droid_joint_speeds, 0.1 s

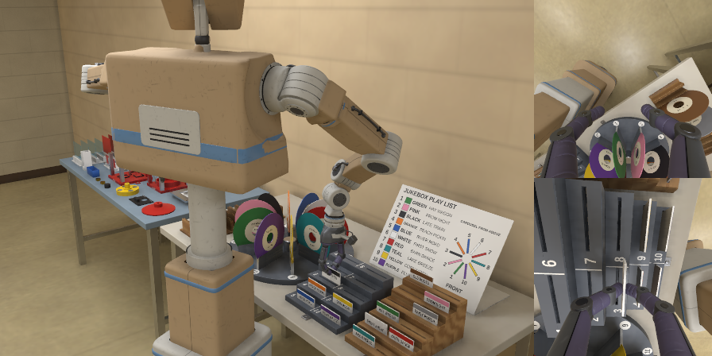R joints 51 27 -97 79 -58 -27 -24, 299 -223 111, -3 1 -100, -94 34 4, 0, tips 0 -6 146, 0 8 146. L joints 65 73 -79 117 -83 -9 -12, 267 417 310, -5 -3 -100, 82 58 -6, 52, tips 0 34 146, 0 -34 146. Torso joints 736. Base. Camera -1020 -877 880, 79 53 -31, 55 -83 -1

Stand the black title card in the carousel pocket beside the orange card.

[0.00, -0.22, 0.00, -0.31, 0.03, 0.07, -0.08, 1.00, 0.000, 0.000, 0.000, 0.000, 0.000, 0.000, 0.00, 0.00, 0.00, 0.01, -0.01, 0.00, 0.02, 0.58, 0.000, 0.000, 0.000, 0.000, 0.000, 0.000, 0.000, 0.000, 0.000, 0.00]
